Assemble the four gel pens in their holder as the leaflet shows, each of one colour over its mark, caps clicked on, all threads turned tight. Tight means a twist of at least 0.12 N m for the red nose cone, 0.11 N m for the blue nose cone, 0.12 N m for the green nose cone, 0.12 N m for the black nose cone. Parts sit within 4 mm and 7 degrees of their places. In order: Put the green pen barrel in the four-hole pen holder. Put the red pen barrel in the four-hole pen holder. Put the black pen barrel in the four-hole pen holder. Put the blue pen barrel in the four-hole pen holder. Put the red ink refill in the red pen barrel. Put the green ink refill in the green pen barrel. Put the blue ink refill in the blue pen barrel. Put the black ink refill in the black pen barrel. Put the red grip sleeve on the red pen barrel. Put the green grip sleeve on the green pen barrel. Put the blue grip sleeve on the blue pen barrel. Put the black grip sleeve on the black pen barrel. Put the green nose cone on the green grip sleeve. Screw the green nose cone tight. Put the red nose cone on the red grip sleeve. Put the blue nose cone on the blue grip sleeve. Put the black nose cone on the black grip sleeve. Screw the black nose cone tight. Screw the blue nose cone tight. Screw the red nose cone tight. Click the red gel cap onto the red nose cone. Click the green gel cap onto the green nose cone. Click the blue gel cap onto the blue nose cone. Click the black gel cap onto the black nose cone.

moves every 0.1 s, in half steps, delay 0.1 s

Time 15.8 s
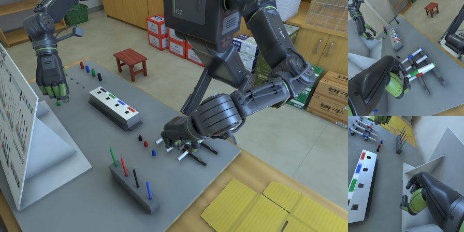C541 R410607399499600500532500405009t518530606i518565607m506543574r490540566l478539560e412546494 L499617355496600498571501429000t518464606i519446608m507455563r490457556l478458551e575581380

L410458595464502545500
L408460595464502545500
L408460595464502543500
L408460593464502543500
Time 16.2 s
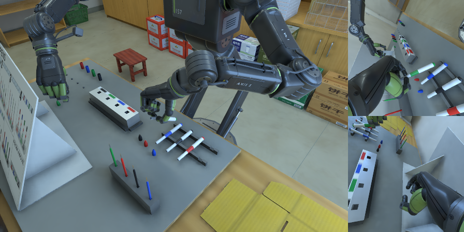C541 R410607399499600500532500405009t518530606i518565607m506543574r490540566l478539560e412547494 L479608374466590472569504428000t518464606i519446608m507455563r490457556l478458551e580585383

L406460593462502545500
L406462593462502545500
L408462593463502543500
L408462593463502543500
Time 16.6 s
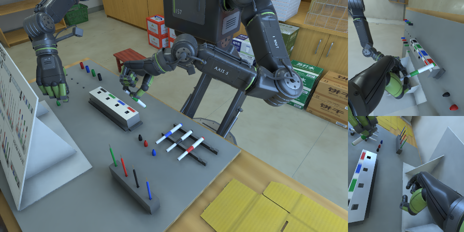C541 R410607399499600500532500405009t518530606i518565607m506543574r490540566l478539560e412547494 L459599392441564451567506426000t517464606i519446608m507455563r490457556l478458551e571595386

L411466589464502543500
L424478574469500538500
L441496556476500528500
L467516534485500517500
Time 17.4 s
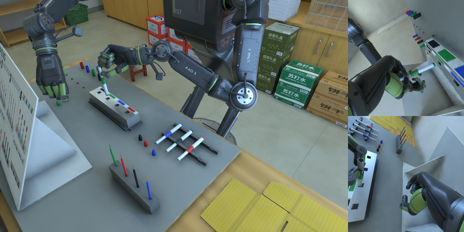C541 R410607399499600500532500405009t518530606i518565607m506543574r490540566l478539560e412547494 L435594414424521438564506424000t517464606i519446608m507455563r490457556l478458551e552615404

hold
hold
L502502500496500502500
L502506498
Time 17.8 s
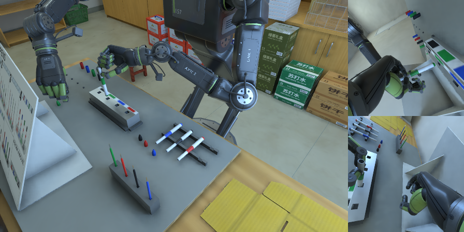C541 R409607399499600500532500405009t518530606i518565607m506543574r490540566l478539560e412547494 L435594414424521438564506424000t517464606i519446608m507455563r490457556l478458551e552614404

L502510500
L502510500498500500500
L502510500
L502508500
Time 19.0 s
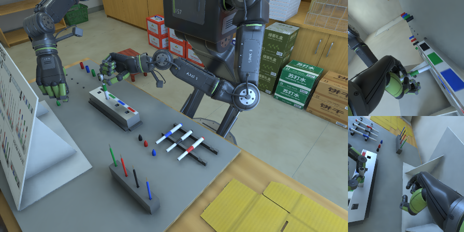C541 R410607399499600500532500405009t518530606i518565607m506543574r490540566l478539560e412547494 L435601413424519438564504423000t517464606i519446608m507455563r490457556l478458551e555616407

L502510500
L502510500
L502508500
L502508502
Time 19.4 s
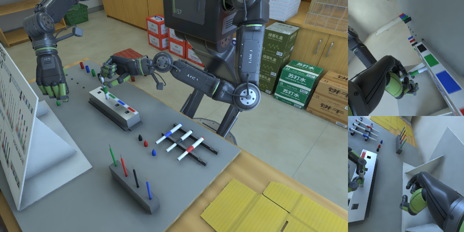C541 R410607399499600500532500405009t518530606i518565607m506543574r490540566l478539560e412547494 L435603413424519438564504423000t517464606i519446608m507455563r490457556l478458551e556617408

L502508502
L502508502
hold
hold
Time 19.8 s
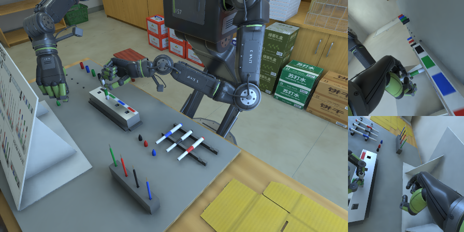C541 R410607399499600500532500405009t518530606i518565607m506543574r490540566l478539560e412547494 L435605413424519438564504423000t517464606i519446608m507455563r490457556l478458551e557618408

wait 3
L502498500
L502498498
hold
hold
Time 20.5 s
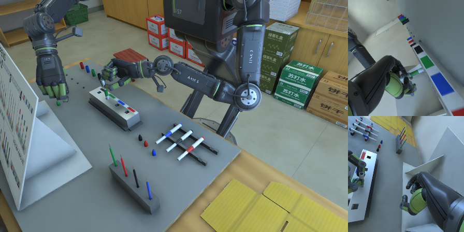C541 R410607399499600500532500405009t518530606i518565607m506543574r490540566l478539560e412547494 L435606413424519438564504423000t517464606i519446608m507455563r490457556l478458551e557618408

L502498502
hold
R504496500500502500500 Lt500496498i501505497
R506492496500512500500 Lt500499499i500502499
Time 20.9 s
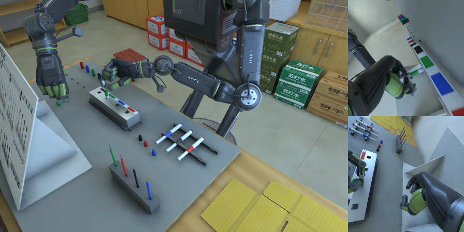C541 R410607399499600500531500405009t518530606i518565607m506543574r490540566l478539560e412547494 L435606413424519438564504423000t517464606i519446608m507455563r490457556l478458551e557618408

R511488493500526500500 Lt500501500i500499500
R517480487500544502500e511444493 Lt500503500i499497500
R523474482500558502500e526416480 L506496502t500505501i499495500
R526470478500564500500e547400464 L519492514t500508501i499490499m500501505r500502504l501502502e511508511
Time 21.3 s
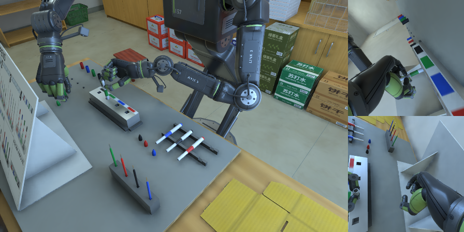C541 R412604396499600500508500400009t518530606i518565607m506543574r490540566l478539560e413540494 L435606413424519438564504423002t517466606i519444608m507455563r490457556l478458551e557618408

R524470478500568500500e562404453 L534490523t500502500i499494500m500502507r500501504l501503503
R524468478500570502500e564428451 L549492512507500492500t500501500i499495500m500501507r500502507l500502505
R524468478498570502500e554460456 L561494489515500483500m500500506
R524472478498566500500e539488461 L572500453528500470500i500499500r500500503l500500503
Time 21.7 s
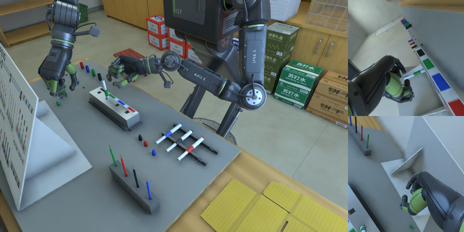C541 R417598391499600500460500408009t518530606i518565607m506543574r490540566l478539560e424521485 L443605415425524438564505424009t517471607i518436608m507457570r490459562l479461555e561618410

R524474478498562500500e527512462 L578506422537498457500r500500502
R520478481500550500500e517524467 L582508404542498449500m499500501r500500502l501500502
R513484489500534500500e510522477 L584508398544498447500e558388420
R506490498500518500500e505512486 L586506396546496449500m500500501r500500501l500500502e551402444
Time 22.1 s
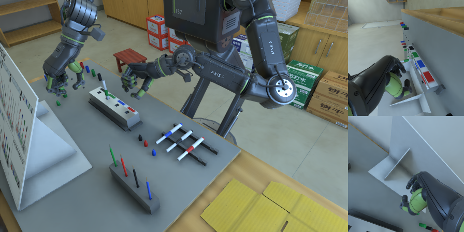C541 R421594387499600500429499430009t518530606i518565607m506543574r490540566l478539560e430521477 L458608402436556447566505425010t517471607i518435608m506457573r490460565l479461558e573602392

R504496502500506500500 L584508398546496449500r500500501
L582508398544498449500l500500501
R500498504 L582510396546498449500
L582512396546498449500
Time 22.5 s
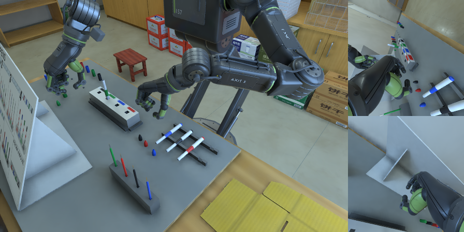C541 R422593386499600500423499436009t518530606i518565607m506543574r490540566l478539560e431523476 L480612378469591474569503428010t517471607i518435608m506457574r490460566l479461560e582585383

L580514398544498449500
L571518409540498453500
L560524426533498460500
L540528453522500474500
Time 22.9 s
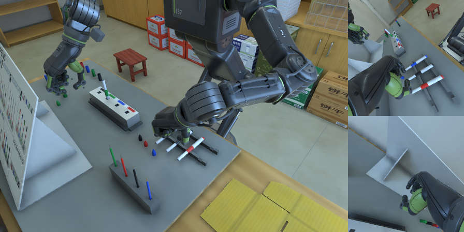C541 R422593386499600500424499436009t518530606i518565607m506543574r490540566l478539560e431523476 L495615360498600501571502430010t517471607i518435608m506457574r490460566l479461560e573579379

L520530479509500487500
L506522496
L502510502
hold
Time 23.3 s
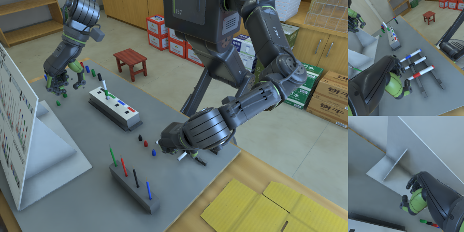C541 R422593386499600500424499436009t518530606i518565607m506543574r490540566l478539560e431522476 L501621354510599512571501430010t517471607i518435608m506457574r490460566l479461560e567579378

hold
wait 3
L498496504
hold
hold
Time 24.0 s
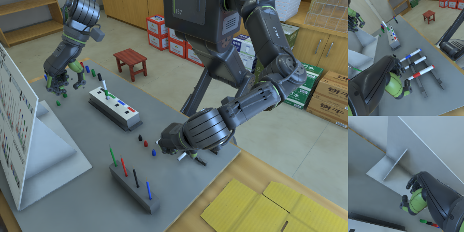C541 R422593386499600500424499436009t518530606i518565607m506543574r490540566l478539560e431523476 L501622354511599512571501430010t517471607i518435608m506457574r490460566l479461560e567579378

hold
L502514504500500498500
L502532506
L502536506
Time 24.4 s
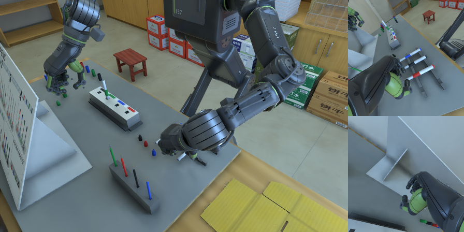C541 R422593386499600500424499435009t518530606i518565607m506543574r490540566l478539560e431523476 L501624354511599512571500430010t517471607i518435608m506457574r490460566l479461560e566580378

L502530504t500495500i500505500
L500516502
Li500505500
Li500505500
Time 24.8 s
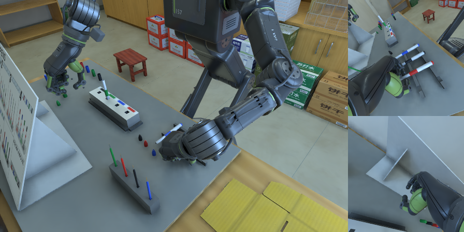C541 R422593386499600500424499435009t518530606i518565607m506543574r490540566l478539560e431523476 L501630354511599512571500430004t517467607i518439608m506457574r490460566l479461560e566582379

Lt500499500i501505500
Lt500498500i501505500
Lt500497500i501505500
Lt500501499i500501499
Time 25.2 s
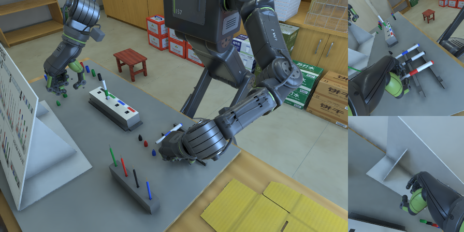C541 R422593386499600500424499435009t518530606i518565607m506543574r490540566l478539560e431523476 L501629354511599512571500430000t517465607i519444609m506457574r490460566l479461560e566582379

Lt500498497i500503497m500500499r500500499l500500499
Lt501496496i501505496m500500497r500500497l501500497
Lt501494497
Li501506498m500500497r500500497l501499497
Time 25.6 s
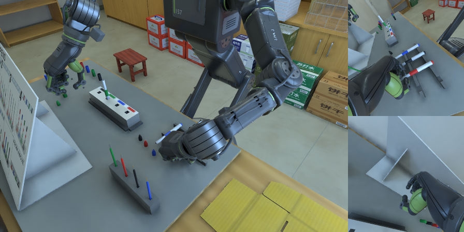C541 R422593386499600500424499436009t518530606i518565607m506543574r490540566l478539560e431523476 L501629354511599512571500430000t517465605i519445607m507457573r490460565l479461558e566582379

Lm500500497r500500497l501500497
Lm500500497r500500497l500500498
Li501506497m500500497r500500497l500500498
Lt500495498m500500497r500500497l500500498
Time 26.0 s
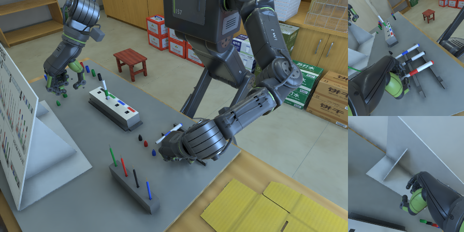C541 R422593386499600500424499436009t518530606i518565607m506543574r490540566l478539560e431523476 L501629354511599512571500430000t518465606i519446608m507457569r490460561l479461555e566582379

hold
Lm500500497r500499498l500499498
hold
L502494504
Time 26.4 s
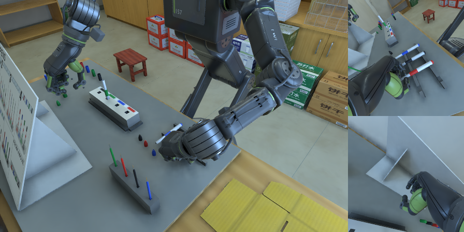C541 R422593386499600500424499435009t518530606i518565607m506543574r490540566l478539560e431523476 L501629354511599512571500430000t517465606i519446608m507456565r491459558l479460552e566582379

L500474504m500499498r499499499l500499499
R500498504498502500500e494512500 L498454506496498502500
L482442519483492509500t501494498i501506497m500499499r499499499l500499499
L467440536469486514500
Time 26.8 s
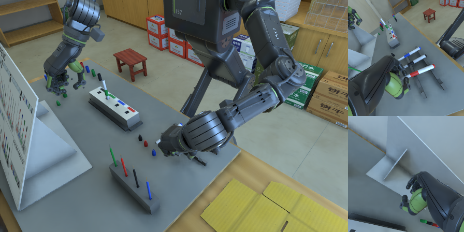C541 R422593386499600499423499436009t518530606i518565607m506543574r490540566l478539560e430523476 L501623355510599509572499431000t517464606i519447608m507456563r490458557l478459551e567581378

R500496504 L454446551456480519500e560484505
L447452560448476522500e556486506
L441454566444474526500
L437454567442474528500
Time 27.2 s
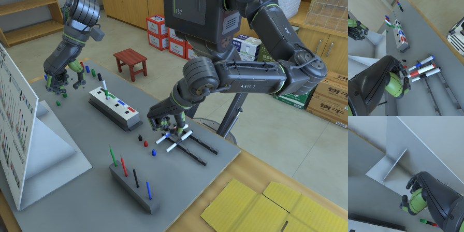C541 R422593386499600499423499436009t518530606i518565607m506543574r490540566l478539560e430523477 L492614362499598481581489443000t517464606i519447608m507455563r490458556l478458551e579578379

L435454567440474527500
R500498502 L435456567442474528500
L435456563442474530500
L433456563440472529500
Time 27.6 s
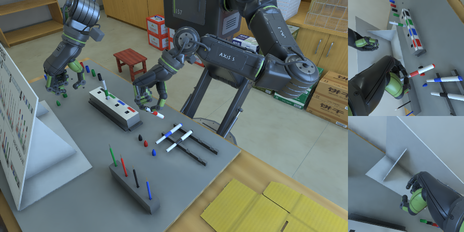C541 R422593386499600499423499436009t518530606i518565607m506543574r490540566l478539560e430524476 L476603376489576436594487469000t517464606i519447608m507455563r490458556l478458551e575581380

L433456561438470527500
L431454561438470527500
L439466555444474524500
L452486544454480518500
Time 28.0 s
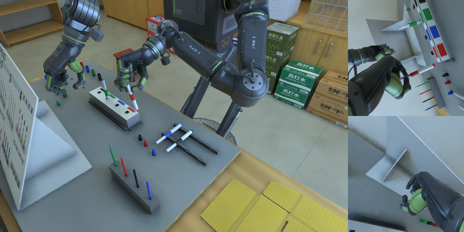C541 R422593386499600499423499436009t518530606i518565607m506543574r490540566l478539560e430524476 L462592388493539408600499492000t517464606i519447608m507455563r490458556l478458551e549592385

L472506528471486512500
L489522513486494505500
L500522502
L502510500498500500500
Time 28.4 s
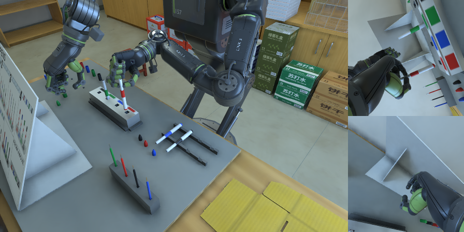C541 R422593386499600499423499436009t518530606i518565607m506543574r490540566l478539560e430524476 L456594392499522403600506500000t517464606i519447608m507455563r490458556l478458551e537597391

hold
L500498502
hold
L500500502504500498500
L500502502508500497500
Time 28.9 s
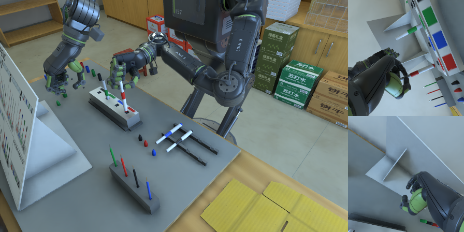C541 R422593386499600499423499436009t518530606i518565607m506543574r490540566l478539560e430524476 L456595392499522402600506500000t517464606i519447608m507455563r490458556l478458551e538598392

L498502504508500497500
L498504504508500497500
L500506502506500496500
L500508502
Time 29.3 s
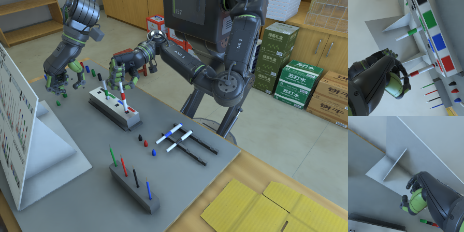C541 R422593386499600499423499436009t518530606i518565607m506543574r490540566l478539560e430524476 L456596392499528404600504500000t517464606i519447608m507455563r490458556l478458551e537598392

L500508502i502507496r500499499
L502510502
L502508502
L502508502
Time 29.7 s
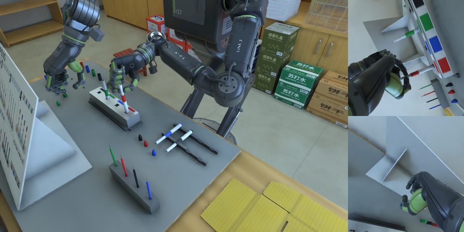C541 R422593386499600499423499436009t518530606i518565607m506543574r490540566l478539560e430524476 L456598392500529404600503500000t518464606i521447608m507455563r490457556l478458551e538599393

L500510502
L500510502
L502510502
L502510502
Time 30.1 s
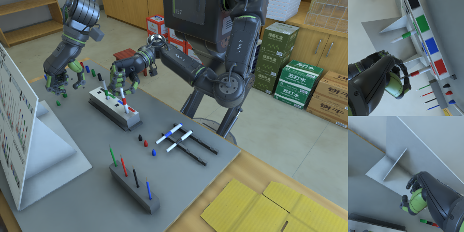C541 R422593386499600499423499436009t518530606i518565607m506543574r490540566l478539560e430524476 L456601392500529404600503500000t518464606i521447608m507455563r490457556l478458550e538600393

L502508502
L502508502
L502508502
L500510502
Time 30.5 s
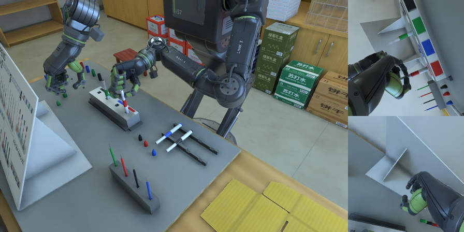C541 R422593386499600499423499436009t518530606i518565607m506543574r490540566l478539560e430524476 L456603392500529404600503500000t518464606i521447609m507455563r490457556l478458550e539601393

L500510502
L502508502
L502504502
hold
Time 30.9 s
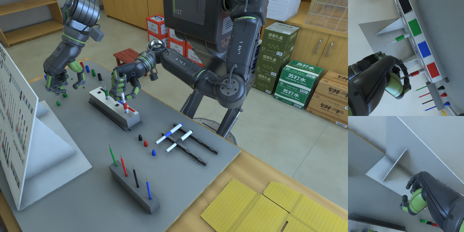C541 R422593386499600499423499436009t518530606i518565607m506543574r490540566l478539560e430524476 L456605392500529404600503500000t518464606i521447609m507455563r490457556l478458550e540602394

Lt501495498i499507494
hold
Li500507495
R498498506500490500500 Lt500498499i501503498
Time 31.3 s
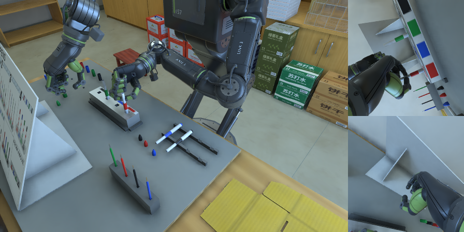C541 R422593386499600499423499436009t518530606i518565607m506543574r490540566l478539560e430524476 L456606392500529404600503500000t518464606i519447608m507455563r490457556l478458550e540602394

R493498509500478500500e468520522 Lt500501500i501500501
R487498517500462498500 L500498502t500502500i501497501
R480500523500446498500 Lt500505501i500495500
R476500526500434500500 L500494520t500508500i500489499m500501504r500501502l500501501
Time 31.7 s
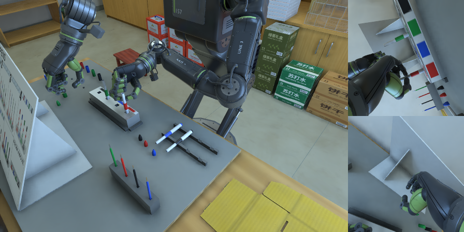C541 R420593388500600500434499425009t518530606i518565607m506543574r490540566l478539560e425526481 L456606392500529404600503500000t518466606i520446609m507455563r490457556l478458550e540601394

R476498528500428500500 L503488542t500502500i499495500m500501506r500502506l501502505
R476496528500428498500 L509482541510504495500t500501500i499494500m500500506r500501505l500501504e484500503
R476496528500428498500 L519476520527512490500t500499500m500500506r500501503l501501506e505486484
R478498524498432500500 L531470488541518483500i499498500m499500505r500500502
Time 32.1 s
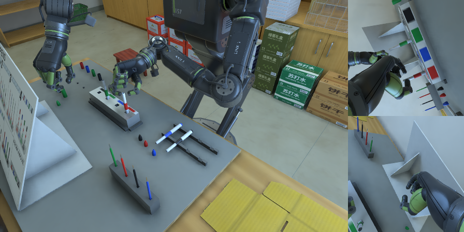C541 R415593394500600500479500402009t518530606i518565607m506543574r490540566l478539560e415534492 L456604398499532405600501499009t518471607i519437608m507456568r490459560l478460554e537602396

R482498521498438500500 L541468465552524478500r500500502l501501504
R487498517500452500500 L542468455556528476500m500500502r500500502l500500502
R493498511500466502500 L542468453556528478500r500500502e563462463
R495498508500478502500 L542470453558526476500r500500502e555464470
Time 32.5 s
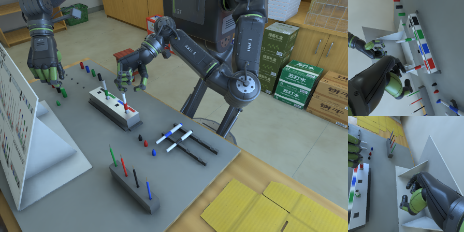C541 R410593398500600500522499402009t518530606i518565607m506543574r490540566l478539560e411544496 L463600394491563423598490481010t518471607i518435608m506456573r490459563l479461559e548595387

L544476449560526475500r500500502e548462474
R500498504 L549486444560528475500e540466479
L553508436560528477500r500501501
R502498502500500500500 L558532430558526476500
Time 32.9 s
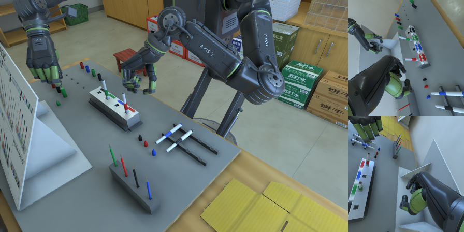C541 R409593399500600499531500405009t518530606i518565607m506543574r490540566l478539560e411545495 L473596384493590458589486456010t518471607i518435608m506456574r490459565l478461559e559588381

L564556427554524478500
L566574427548524480500
L561580433541520483500
L546574447531516486500
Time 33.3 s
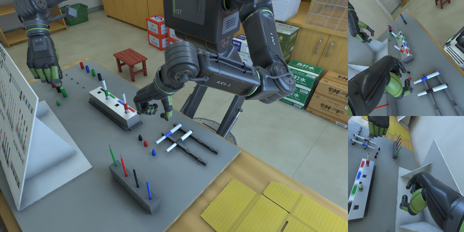C541 R409593399500600500531500405009t518530606i518565607m506543574r490540566l478539560e411545495 L486608369504600497577495436010t518471607i518435608m506456574r490460566l478461559e564586381

L526558472517508491500
L511540493506504496500
L504520502
hold
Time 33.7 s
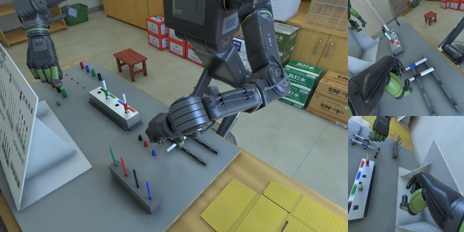C541 R409593399500600500531500405009t518530606i518565607m506543574r490540566l478539560e411545495 L493621362510599513571501430010t518471607i518435608m506456574r490460566l478461559e561588381

hold
hold
L500514502498498498500
L500530502
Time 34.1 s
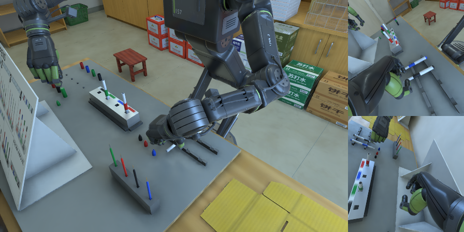C541 R409593399500600500531500405009t518530606i518565607m506543574r490540566l478539560e411545495 L493622362511599512571501430010t518471607i518435608m506456574r490460566l478461559e561588381

L500536502
L500528502t499495500i500505500
L500516504
Lt500496500i501505500
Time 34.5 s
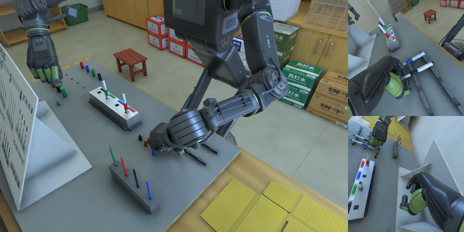C541 R409593399500600500531500405009t518530606i518565607m506543574r490540566l478539560e411545495 L493629362512599512572500430006t517469607i518438608m506456574r490460566l478461559e561590383

Li501506500
Lt500499500
Lt500498500i500506500
Lt500497500i500503500
